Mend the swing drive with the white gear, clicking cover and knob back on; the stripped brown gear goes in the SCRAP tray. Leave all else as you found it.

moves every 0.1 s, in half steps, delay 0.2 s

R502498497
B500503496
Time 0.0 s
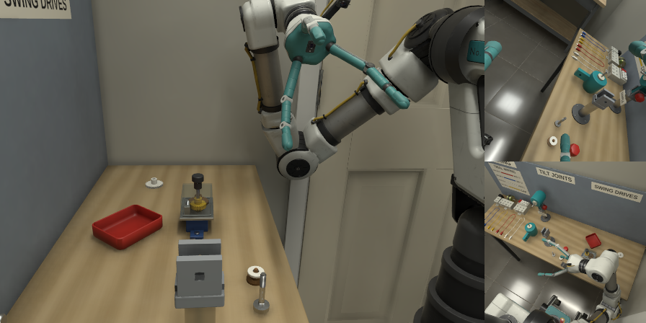C521 R535519373511542410401496486175t500404700i583548700m417548700e540573465

B500511487
B499522474
B499534461
B500544449
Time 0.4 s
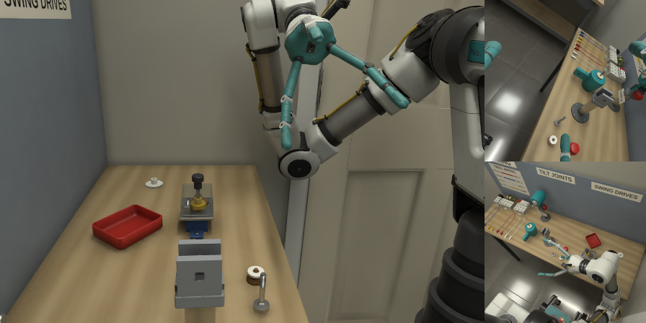C521 R535519373509541409401496489175t500404700i583548700m417548700e541573464

B501553439
B501559430
B501563424
B501565421
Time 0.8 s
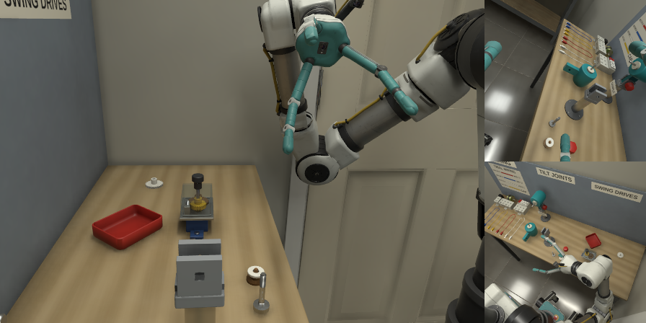C521 R534519366495542409400496504175t500404700i583548700m417548700e552572456

B502566420
B502566421
B502563425
B501558431
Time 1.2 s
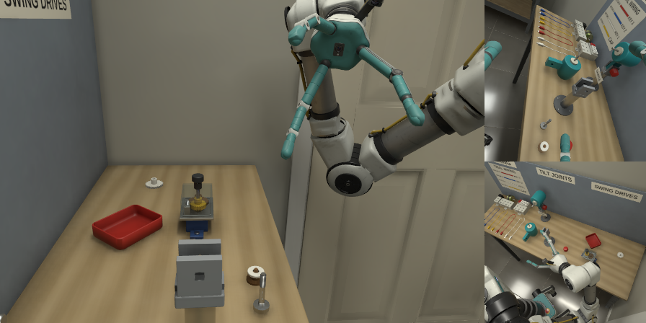C521 R530519358474542413404496526175t500404700i583548700m417548700e568572442

B500550440
B500542450
B500532461
B500522474
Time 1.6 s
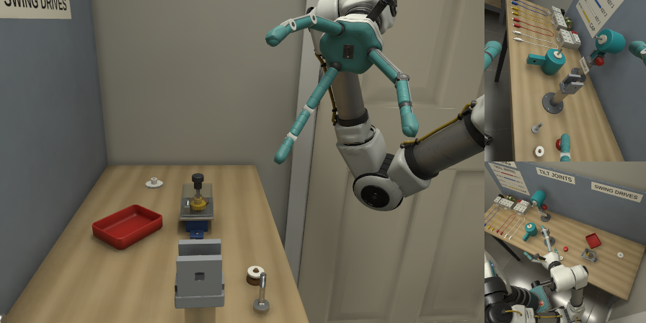C521 R525519352458542419410496544175t500404700i583548700m417548700e580573427

B500510488
hold
hold
hold
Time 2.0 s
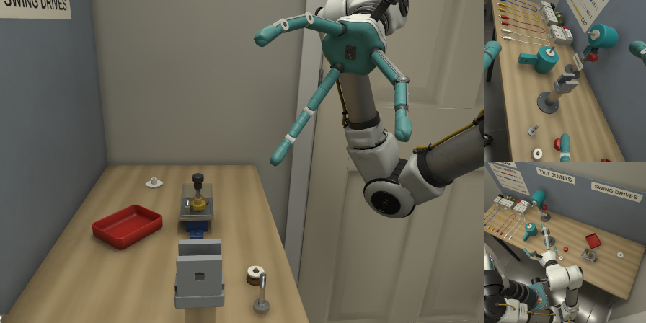C521 R523519350453542422413496550175t500404700i583548700m417548700e584573420

hold
hold
hold
R497500498499508494500t500504500i497498500m503498500
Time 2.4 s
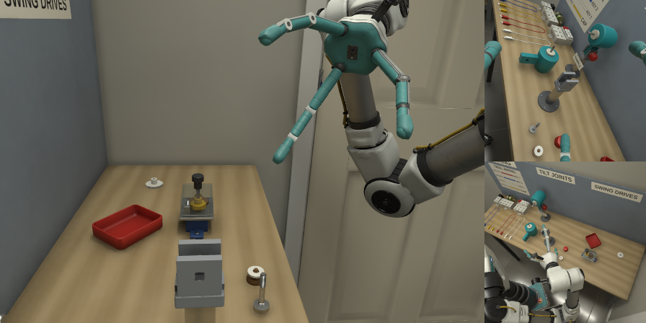C521 R524519352453541422413496550175t500404700i583548700m417548700e584573421

R495502503502516488500t500509503i489494504m511494504
R494504508500522484500t500501500i499499500m501499500
R493504509501524483500t500503499i497499499m503499499
R488506511501526480500t500507498i496498498m504498498e516474538
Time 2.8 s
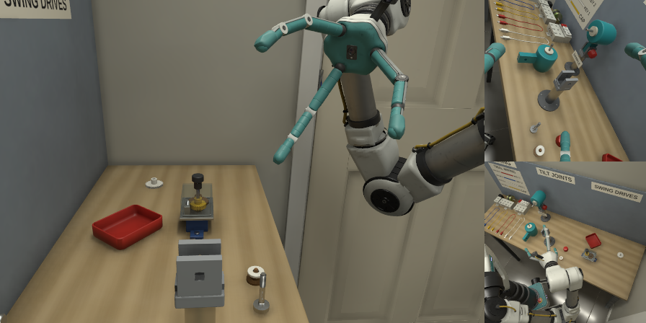C521 R523520352450544425416500555165t500410701i576544702m424544702e584571422

R486506514501526480500t500509502i489494503m511494503e526462551
R485510519501528480500t500500499i501500500m499500500e527462552
R481510523499528479500t500502500i499499499m501499499e520466542
R480512525500530477500t500508499i496498498m504498498e509472530
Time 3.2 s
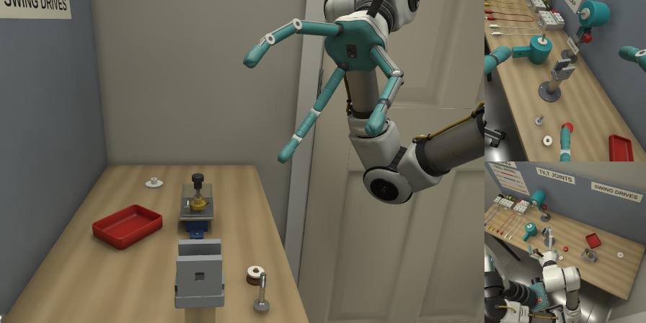C521 R521521354446549431424507565152t500416701i571541702m429541702e585568426

R476514527500530477500t500512500i493496499m507496499e501472524
R473516530502532476500t500511499i491495499m509495499e500470526
R472516532500534474500t500507501i490494501m510494501e507462533
R471516533500536474500t500522501i471483501m529483501e504456537
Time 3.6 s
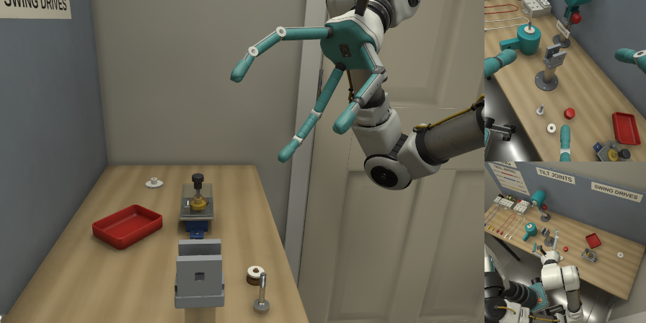C521 R517524359442556440436515576139t500426700i566538700m434538700e587563432

R471516533501536473500t500504500i499499500m501499500e508448542
R471516533501536473500t500501499i502501499m498501499e501446537
R468516533501538473500t500499499i505503498m495503498e500438538
R469516532500540472500t500507500i490494499m510494499e499432540
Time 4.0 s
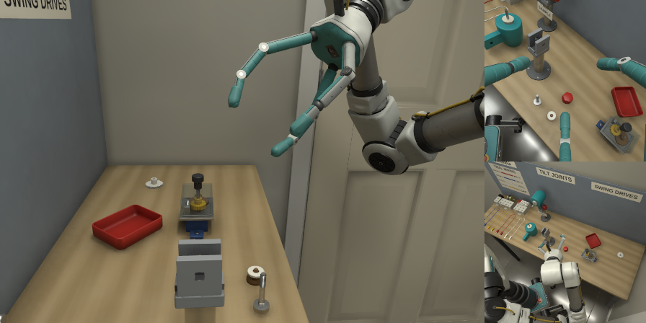C521 R512528366441564451454523586107t500439700i551529701m449529701e586556437

R469516532501540470500t500518499i476486498m524486498e499424543
R468516533501540470500t500502500i499500500m501500500e497420539
R468516533501540470500t500502500i502501500m498501500e494418533
R467516532501542470500t500503500i500500501m500500501e492420529
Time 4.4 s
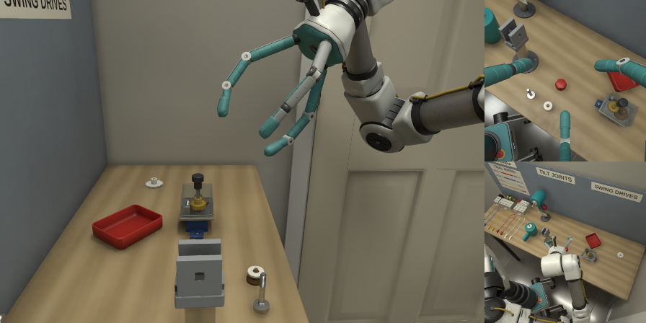C521 R507531373443575465480529594080t500450699i538522699m462522699e585542445

R467516532501542470500t500503500i496497500m504497500e488420524
R465518534501542470500t500505500i496498500m504498500e485422519
R467518535501540470500t500505500i496498500m504498500e483426515
R467518535501540470500i496498500m504498500e481428511
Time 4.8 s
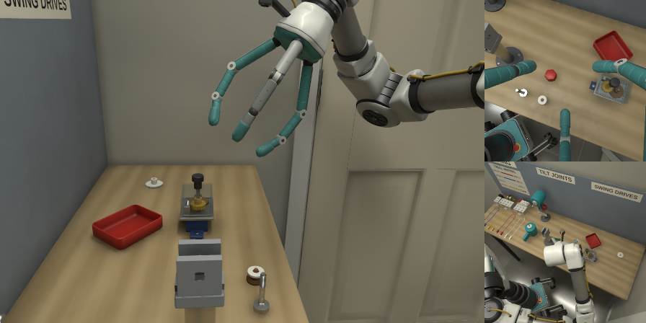C521 R502535379450584477506529595082t500451700i541523700m459523700e582530448

R465516534501540470500t500506500i494496500m506496500e481430508
R465516534500538472500t500505500e479432504
R465516534500538472500t500507500i494497500m506497500e480434502
R467518535501536473500t500510500i495498500m505498500e480438499
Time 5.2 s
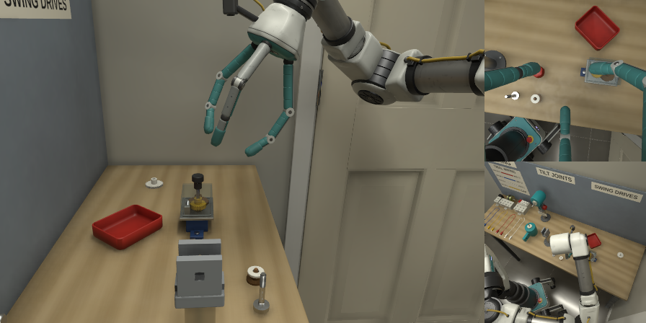C521 R497539385461591487531526591068t500458700i535520700m465520700e578518449

R468516533500536474500t500507500i494497500m506497500e480440497
R471516530502534476500t500505500e476452491
R472514526500534477500t500507500i494496500m506496500e478456490
R473514524500532477500t500505500i491494500m509495500e474454487
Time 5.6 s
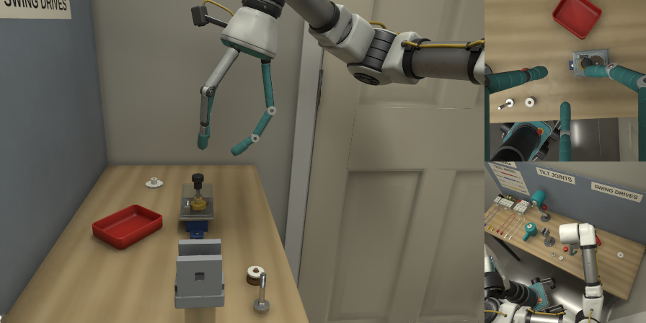C521 R494542391471595493549521585054t500467700i529517700m471517700e575511449

R477512523500530477500t500505500i495497500m505497500e479452488
R479510519502528478500t500505500i495497500m505497500e476460486
R481508518502528478500t500511497i489494496m511493496e472462483
R483506515501528480500t500502500i498499500m502499500e477460484
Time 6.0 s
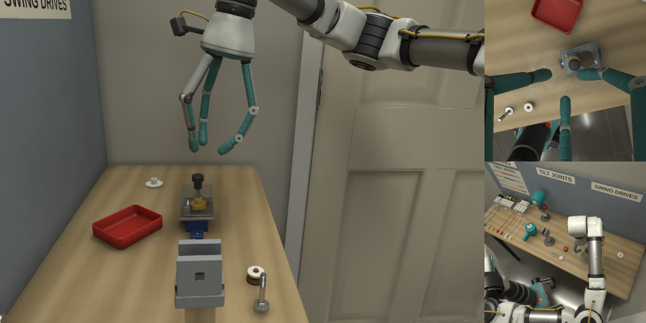C521 R490544395483598497565514575038t500474700i522512700m478513700e571503447

R484504510501526480500e475466483
R486504512501526483500e478464483
R488504508501524483500e477470481
R491502505502518488500e487472487
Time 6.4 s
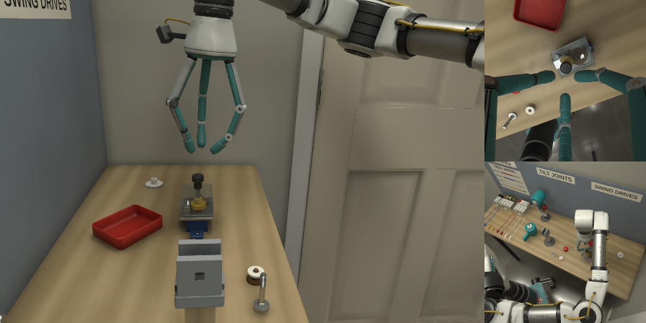C521 R488546398494600499576506565030t500478699i518511699m482511699e566497444

R496500502501510493500e491488493
hold
hold
hold
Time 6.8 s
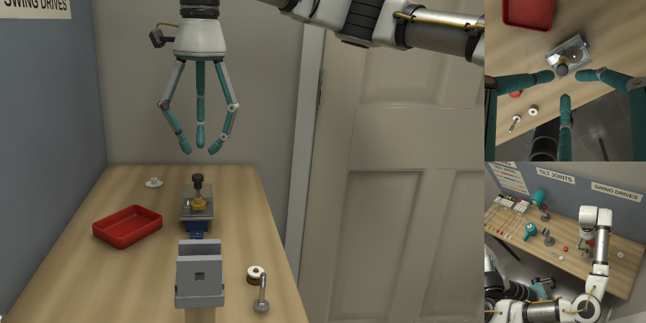C521 R487546399500600500582500557032t500477699i519511700m481511700e563492442

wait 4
R502496497
hold
hold
hold
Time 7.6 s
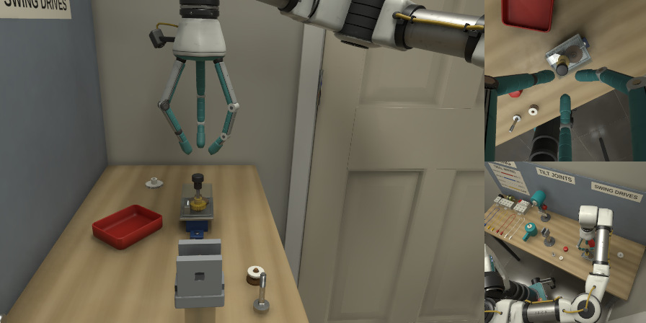C521 R487546399500600500582500557032t500477699i519511700m481511700e563492442

hold
R497508495
R495518493
R492526491
R492530491
R495540493
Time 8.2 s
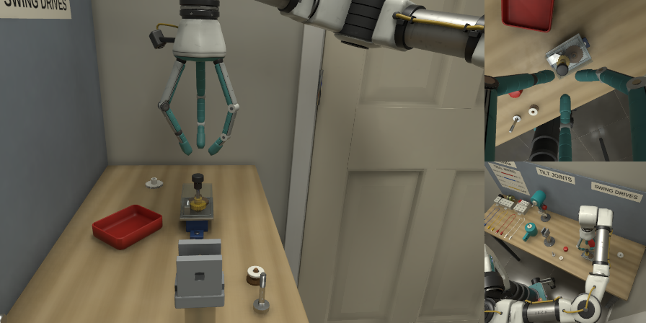C521 R487548399500600500582500557032t500477699i519511700m481511700e563493441

R498552493
R500552497
R500546497
R500532497
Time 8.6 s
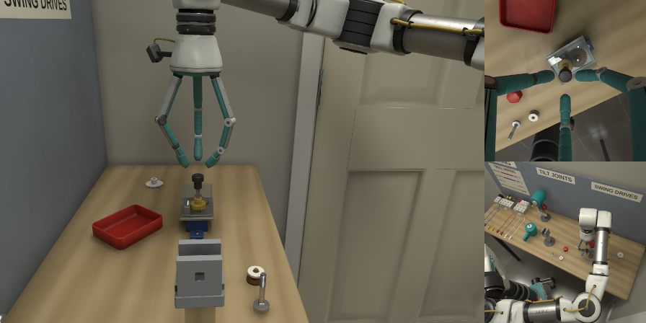C521 R486554398500600500582500557032t500477699i519511700m481511700e562497441

R502522497
R502514497
hold
hold
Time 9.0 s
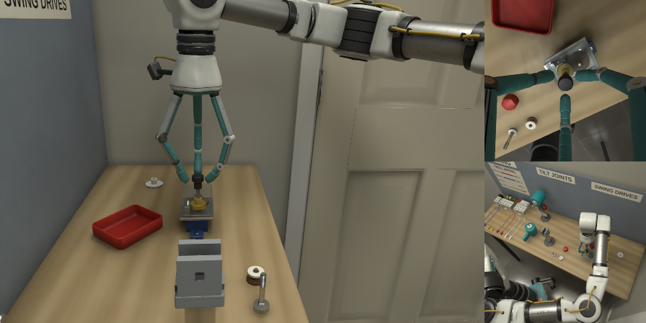C521 R486560398500600500582500557032t500477699i519511700m481511700e563499442

R500498497t500503500i497499500m503498500
Rt500505500i495497500m504497500
Rt500505500m504497500
Rt500505500i496497500m505497500
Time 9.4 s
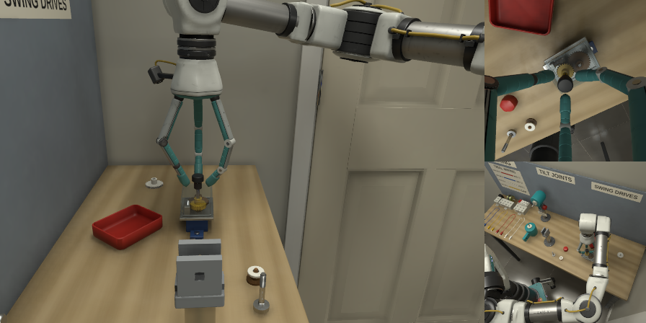C521 R486561398500600500582500557028t500479700i518510700m482510700e563500442

Rt500505500i496497500m505498500
Rt500505500i495497500m505498500
Rt500506498i491495497m509495497
Rt500521491i473484486m527484486
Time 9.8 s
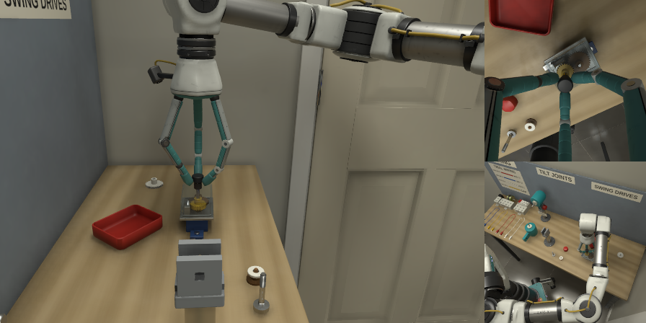C521 R486561398500600500582500557017t500485700i513508700m487508700e563499442

Rt500534483i457475473m543475473
Rt500538481i452472469m548472469
Ri453473470
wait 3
Ri452474469
hold
R502494497
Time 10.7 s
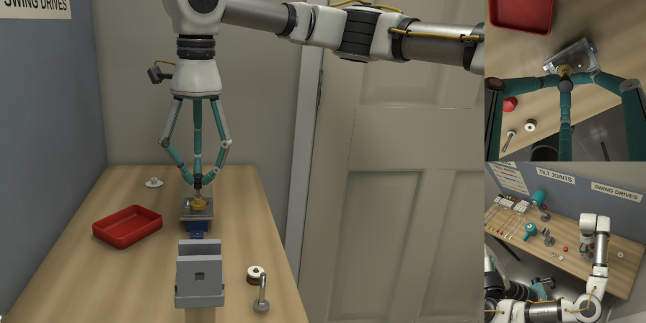C521 R486561398500600500582500557013t500487698i512506699m489507699e563500442

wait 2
R502492497
R502488497
R502482497
R502478497
R502476497
R500486497t500535483i452474469m547471468
R500486497
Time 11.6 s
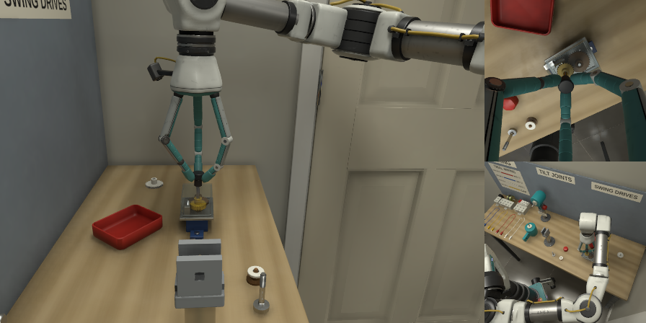C521 R486559398500600500582500557013t500488698i512507699m489507699e563499442

R500488497m547471469
hold
hold
hold
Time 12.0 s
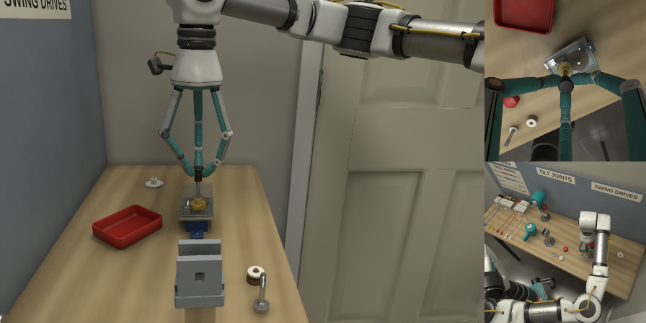C521 R486557398500600500582500557013t500488697i511507699m488507699e563498442

R501490496t500532486i455476473m544473473
R501484498t500526490i461480479m537476479
R502476507t500522492i466483482m533479482
R502476520501500498500t500519493i469484485m530481485
R503492538t500518494i473485487m529484486
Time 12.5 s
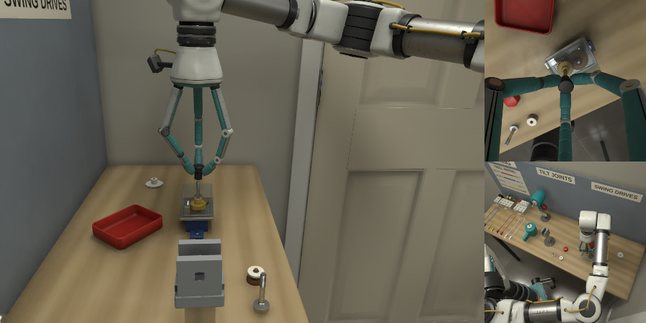C521 R486556398500600500582500557013t500488698i511507699m488507699e562497442

R505514558502500497500t500516494i476485488m528486487
R506540576t500515495i478486489m527488488
R507558590502500497500t500515495i478486490m526488488
R508570593t500514495i479487490m525489489
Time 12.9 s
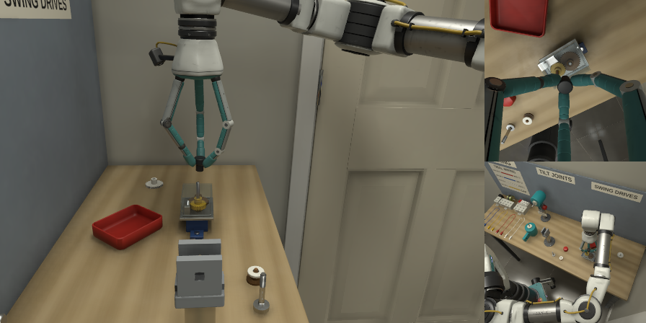C521 R486555405501600500582499557014t500487698i510508699m487506699e565497443

R507578590504500498500
R507580575t500514496i480487491
R505576558504500498500m524489490
R504568537
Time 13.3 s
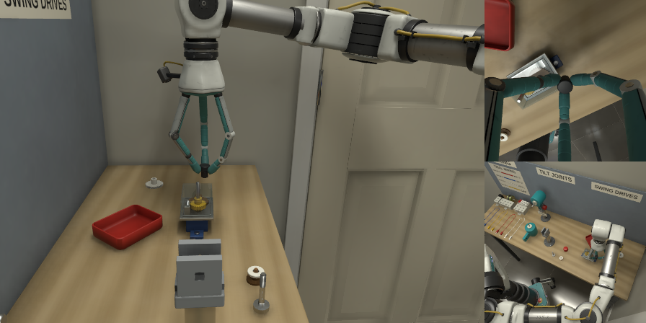C521 R487566419503600501582497557014t500487698i511508699m487506699e570502447

R502558520502500497500
R502544507
R500532500t500514495i481488491m524490489
R500522497
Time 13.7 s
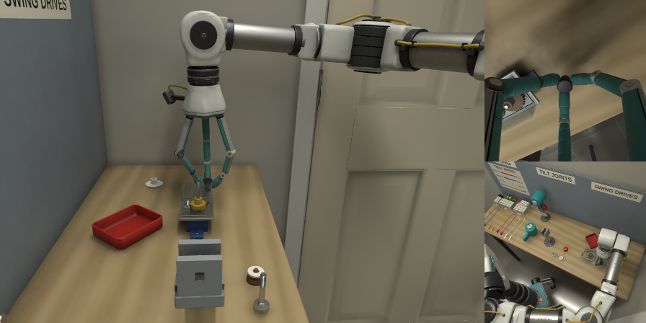C521 R488576426504600502582496557015t500486699i511507699m487506699e571506447

R500516497t500510497i485491494m518493493
R500510497t500504499i494498498m505497498
Rt500499500i499501500m498499501
Rt500499500i500501500m498500501
